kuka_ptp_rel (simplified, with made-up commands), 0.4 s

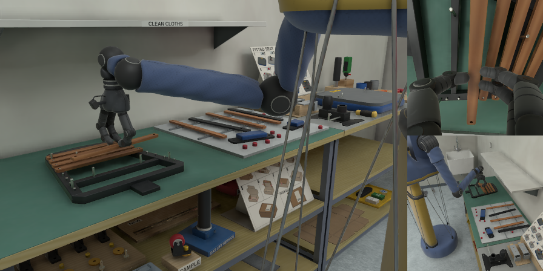R joints 12 13 -22 98 47 -111 0, 695 -226 837, 1 -2 -100, 90 -43 1, 18, tips 0 -23 159, 15 18 160, -15 18 160. Torso joints 925. Base. Camera 82 763 1199, 30 -91 -28, -95 -32 0

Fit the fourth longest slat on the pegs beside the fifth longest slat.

PTP_REL {A1 1.63, A2 -2.22, A3 -1.11, A4 -3.58, A5 0.28, A6 1.91, A7 3.43}
GRIP(3.6)
